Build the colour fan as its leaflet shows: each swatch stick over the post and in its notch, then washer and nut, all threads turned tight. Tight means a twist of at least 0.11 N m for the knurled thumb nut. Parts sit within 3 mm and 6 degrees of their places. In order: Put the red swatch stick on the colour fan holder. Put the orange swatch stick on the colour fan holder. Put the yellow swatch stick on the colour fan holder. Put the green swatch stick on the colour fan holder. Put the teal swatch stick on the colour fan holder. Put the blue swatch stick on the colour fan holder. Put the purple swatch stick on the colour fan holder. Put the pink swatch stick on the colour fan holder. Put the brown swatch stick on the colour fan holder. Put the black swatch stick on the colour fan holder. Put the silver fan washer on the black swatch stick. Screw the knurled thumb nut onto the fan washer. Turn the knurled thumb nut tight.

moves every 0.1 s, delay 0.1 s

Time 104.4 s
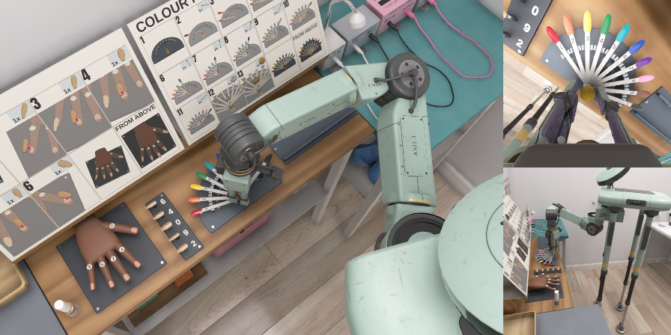C566 R497742344500600500512500599032e576696385

R500501500500496500500
R500501500500511500500
R500500500500530500500
R500500499500547500500
R500500499500554500500
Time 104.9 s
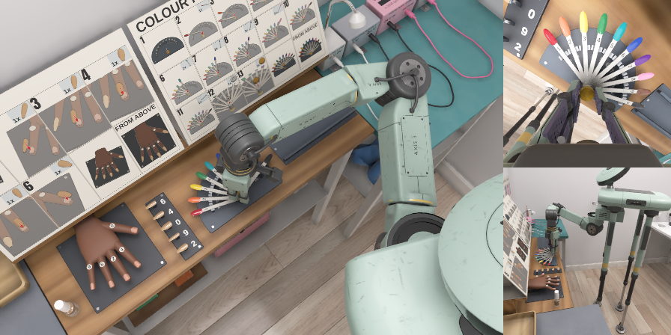C566 R497743344500600500546500589024e577692384

R500500499500555500494
R500500499500556500500e504484495
R499500499500556500500e502491497
R499500499500555501500e500498499
R499500499500556501500e501499500
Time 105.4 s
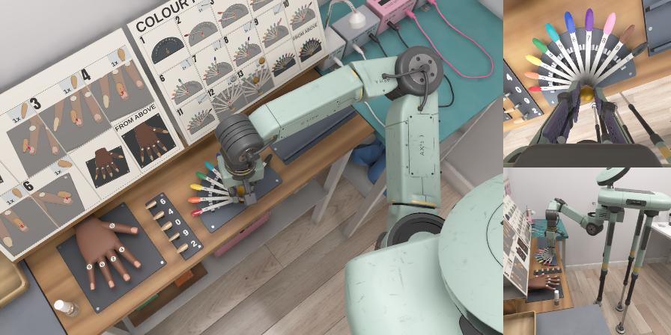C566 R497743344500600501600499505023e579685382

R499500499499555501500e500501500
R498500499499556501500e500500500
R498500499500555501500e499501500
R498500499500556501500e500499499
R498500499500555501500e500500500
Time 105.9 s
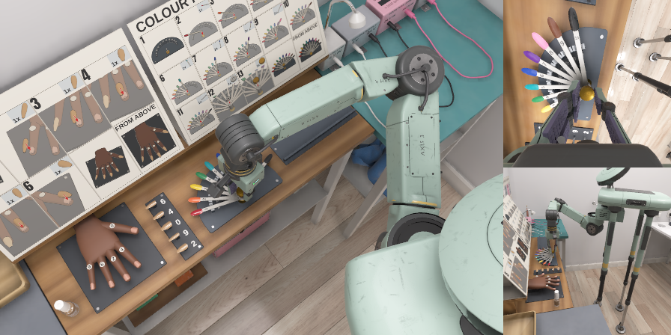C566 R497743344500600500555500417023e579685381

R498500500500555501500e500499500
R498500500500556500500e498505502
R499499500500557500500e500500500
R499499500500556501500e500501500
R499499500500555501500e501498499
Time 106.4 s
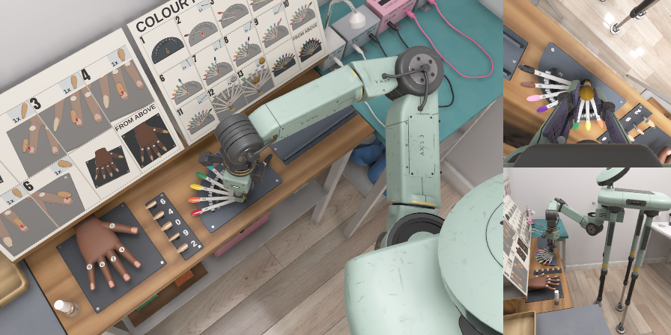C566 R497743344500600500456500410023e579685382

R499499500500555500500e499500500
R499499500500556500500e499497499
R499499500500555500500e499500500
R499499500500555500500e499501500
R499499500500556500500e498504501
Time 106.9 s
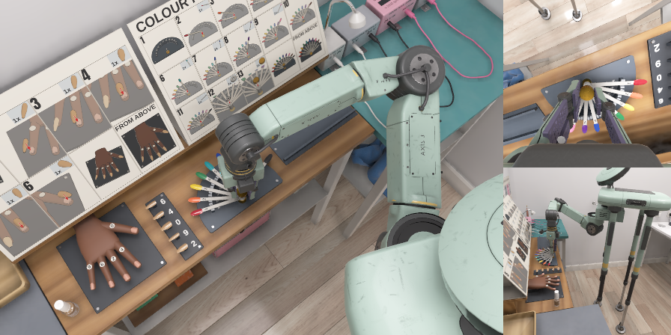C566 R497743344500600500400500492023e579685381

R499499499500553500500
R499499499500538500500e501490496
R499499499500521500500
R499499499500509500500
hold
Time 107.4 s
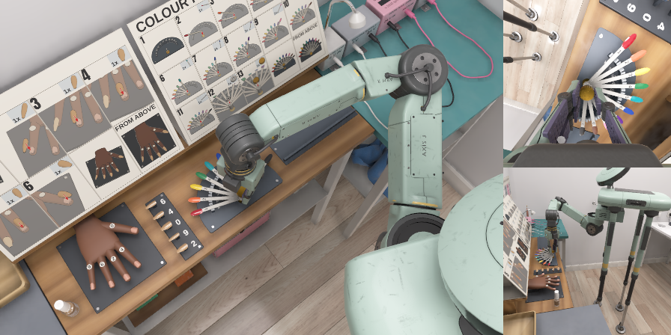C566 R497743344500600500413500550023e580682380

hold
R500500500500500500500
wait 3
R499500499500494500510
R499499499500485500509
R500499499500469500500
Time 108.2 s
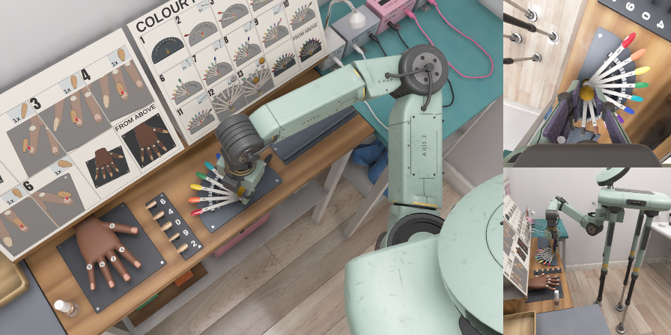C566 R497743344500600500410500544026e579683381

R500500500500454500500
R500501500500447500500e494526509
R500500500500445500500
R500500500500444500500
R500500500500445500500e496512503
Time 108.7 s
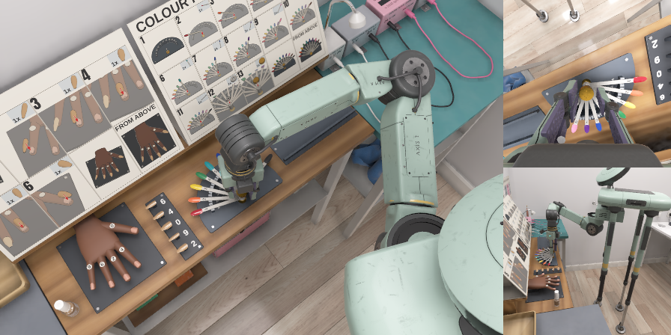C566 R497743344500600500409500458032e577695385

R500501500500445500500e498505501
R500500500500446500500e497503500
R500500500500445500500e500498499
R500500500500445500500e500500500
R500500500500446500500e501496499
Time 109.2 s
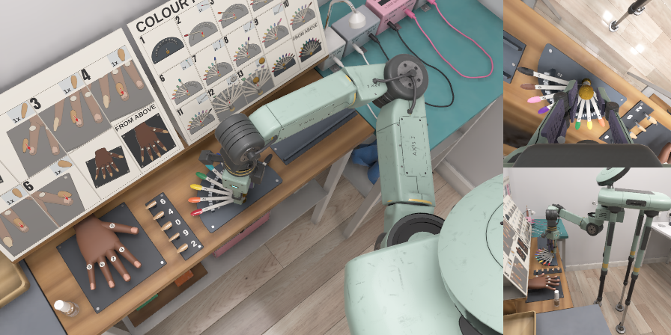C566 R497743344500600500491500400032e576696385

R500500500500444500500
R500500500500444500500e500499500
R500500500500444500500e500500500
R500500500500445500500e502495499
R500500500500446500500
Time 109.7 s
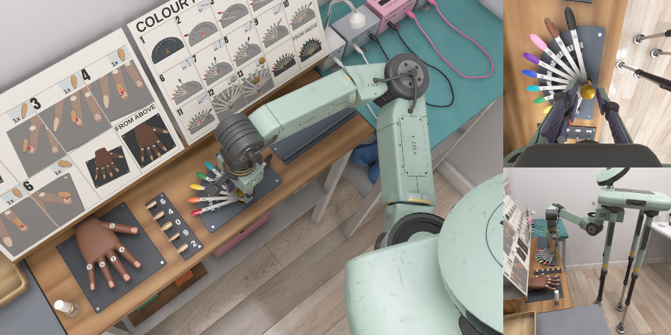C566 R497743344500600500581500441032e576696385

R500500500500444500500e499500500
R500500500500444500500e501499500
R500500500500444500500e501502501
R500500500500446500500e500500500
R500500500500444500500e500500500
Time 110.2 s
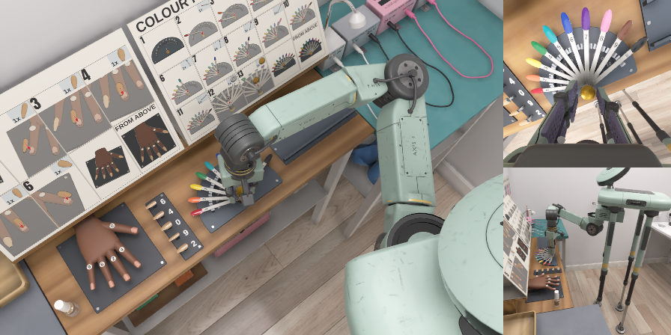C566 R497743344500600500592500540032e576696385

R500500500500444500500e501496499
R500500500500445500500
R500500500500449500500e501498500
R500500500500463500500e503494499
R500500500500479500487
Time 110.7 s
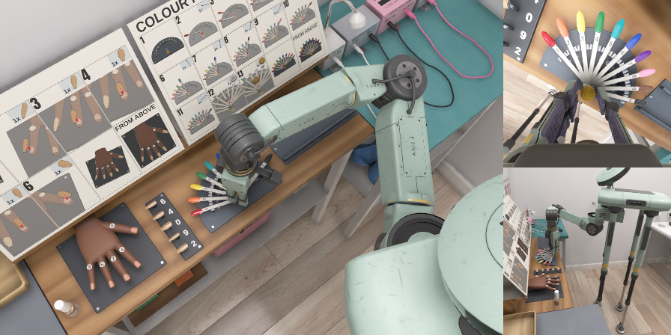C566 R497743344500600500517500599032e576695385

R500500500500496500500
R500501500500511500500
R500500500500531500500
R500500499500547500500
R500500499500554500500
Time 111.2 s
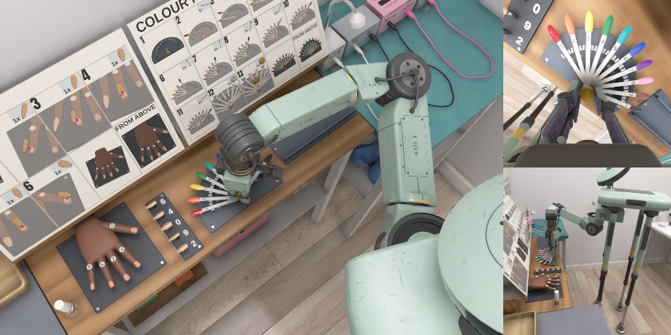C566 R497743344500600500536500593024e577692384

R500500499500556500494
R500500498500556500500e503488496
R500500498500556500500e502491497
R500500498499556500500e500500500
R499500498499556501500e501499500
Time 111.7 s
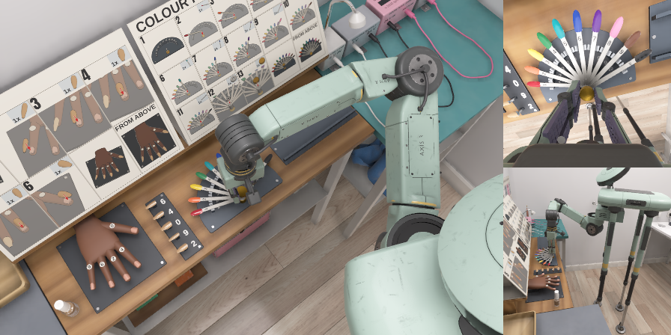C566 R497743345500600501599499517023e579685381

R499500498500557501500e500502501
R499500498500553501500e500500500
R499500499499541501500e500502500
R498500499499527501500e498509503
R498500499500520500500
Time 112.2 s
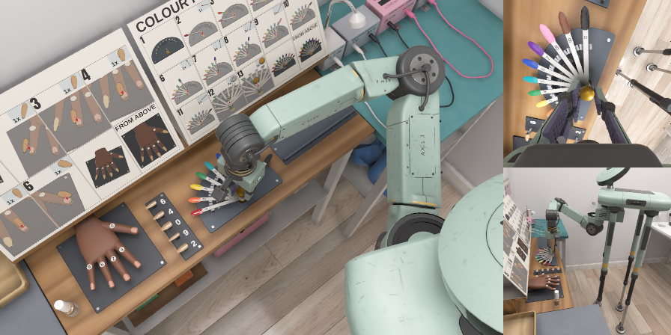C566 R497743344500600500575500434023e579686382

R498500499500519500500
R498500499500519501500
R498500499500522501500e503498500
R498500499500534501500e500505502
R498500499500548501500e500502501
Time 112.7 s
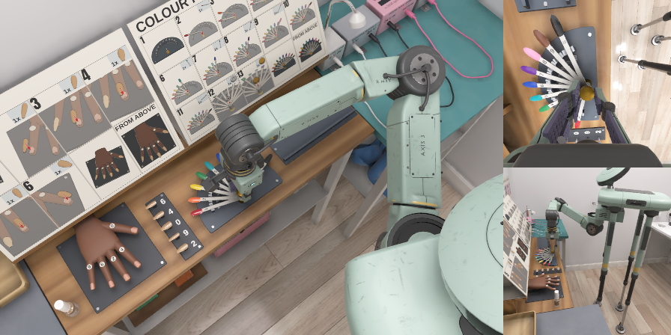C566 R497743344501600500544500410023e579685381

R498500499500555501500e500502501
R499500500500556501500e500499499
R499500500500557500500e500500500
R499500500500553500500e499502501
R499500500500540500500e498507503
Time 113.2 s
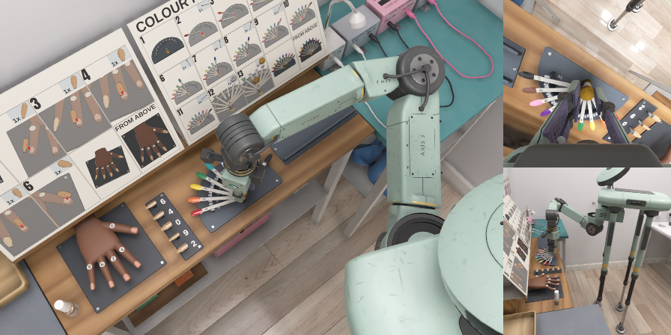C566 R497743344500600500448500415023e579686382

R499500500500527500500
R499500500501520500500
R499500500501519500500e500493497
R499500500500518500500
R499500500500520500500e499505502
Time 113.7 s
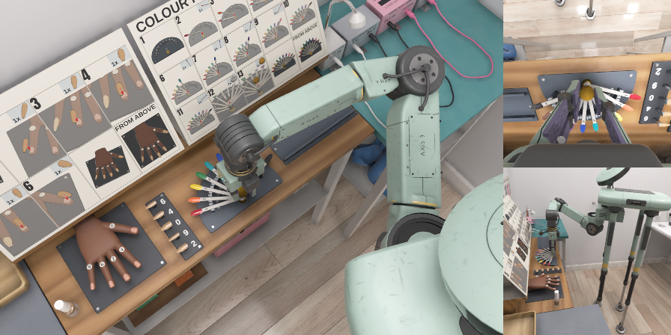C566 R497743344500600500414500449023e579684381

R499500500500533501500e499504501
R499500500500548501500e500503501
R499500500500554500500e500497499
R499500500500552500500e502489496
R500500500500537500500
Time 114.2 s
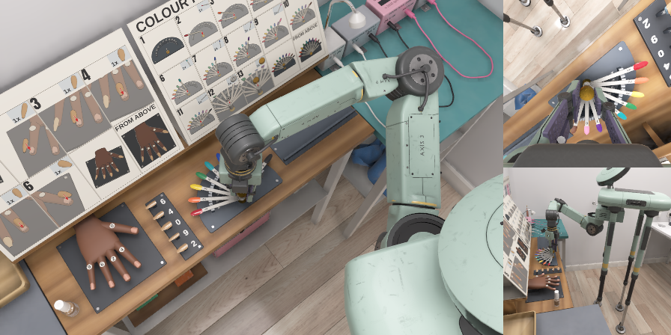C566 R497743344500600500403500524023e579683381

R500500500500521500500e500500500
R500500499500509500500
hold
hold
R500500499500494500510
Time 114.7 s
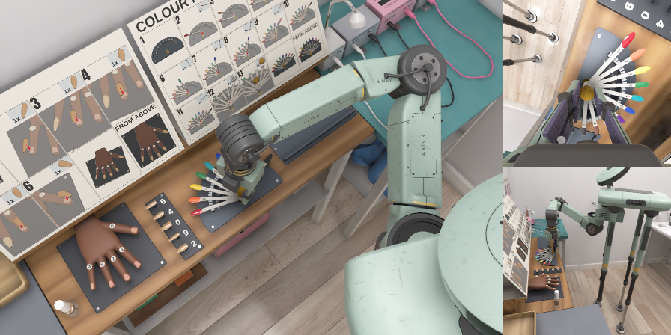C566 R497743344500600500414500551023e579683381

R500500499500485500509
R500500500500469500500
R500500500500453500500e495523508
R500500500500445500500
R499500500500445500500
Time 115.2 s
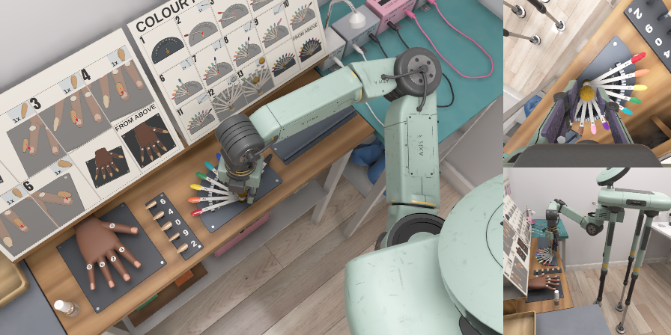C566 R497743344500600500400500499032e578692384

R500500500500444500500
R500500500500444500500e497508502
R500500500500445500500
R500500500500446500500e500496499
R500501500500444500500
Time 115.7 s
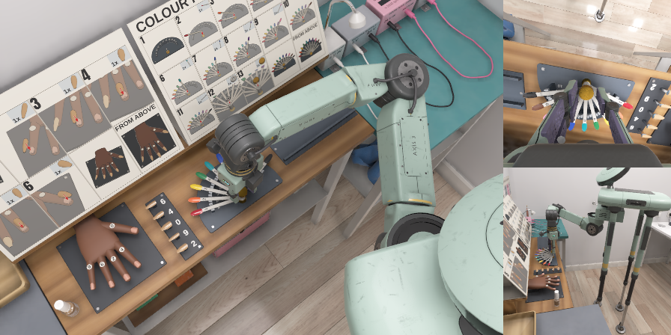C566 R497743344500600500451499413032e576696385

R500500500501444500500e500499500
R500500500500444500500e501500500
R500500500500445500500e502496499
R500500500500444500500e501499500
R500500500500445500500e499503501
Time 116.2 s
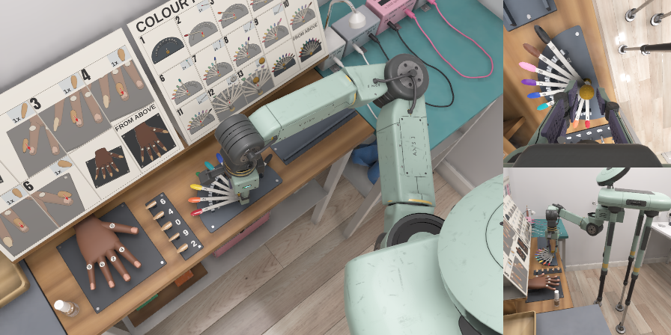C566 R497743344500600500551500414032e576696385

R500500500500445500500e500500500
R500500500500445500500
R500500500500445500500e500500500
R500500500500445500500e501499500
R500499500500444500500e503494499
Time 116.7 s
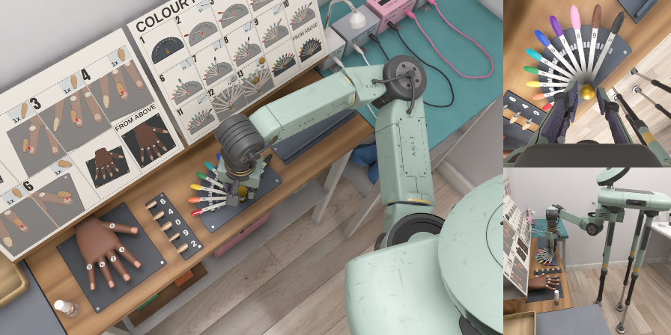C566 R497743344500600500600500501032e576697385

R500500500500445500500e500500500
R500500501500446500500e500500500
R500500500500445500500e499501500
R500500500500444500500e500497499
R500500500500447500500e500497499
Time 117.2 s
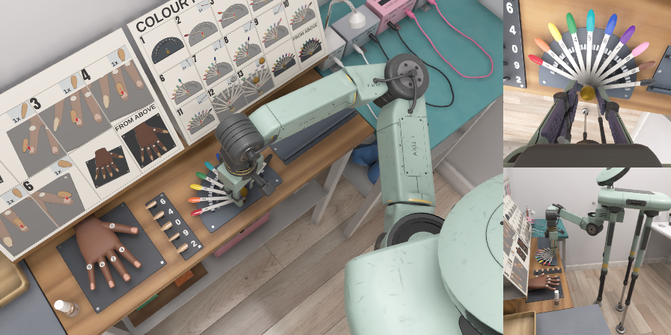C566 R497743344500600500550500586032e576696385

R500500500500462500500
R500500500500479500487
R500501500500496500500
R500501500500511500500
R500500500501531500500
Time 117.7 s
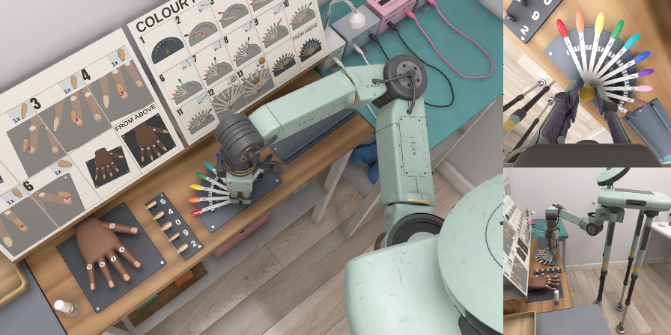C566 R497743344500600500509500600024e576697385

R500500499500547500500
R500500499500554500500
R500500499500556500494e507474492
R500500499500556500500e505477492
R500500499500556501500e502493497
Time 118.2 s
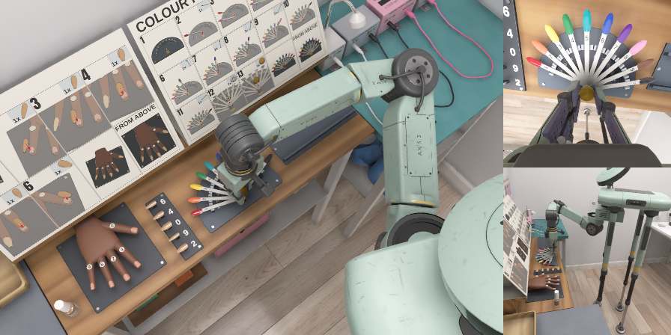C566 R497743344500600500583499555024e579685381

R499500499500556501500e500504502
R499500499499555501500e500503501
R499500499499555501500e500501500
R499500499500555500500e500499500
R499500499500555500500e499500500
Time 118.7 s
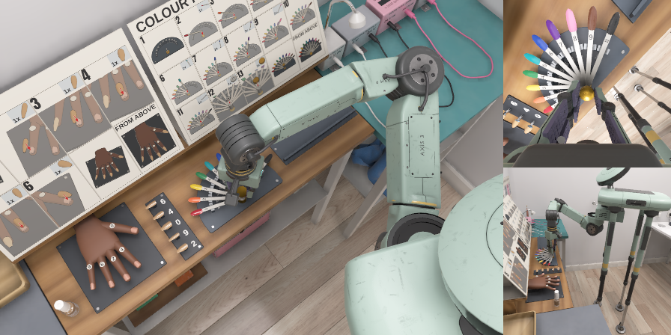C566 R497743344500600500589500455023e579685382

R499500499500555501500e500499499
R499500499500556501500e500501500
R499500499500555501500e500500500
R499500500500556500500e499504502
R499500500500556500500e500499500
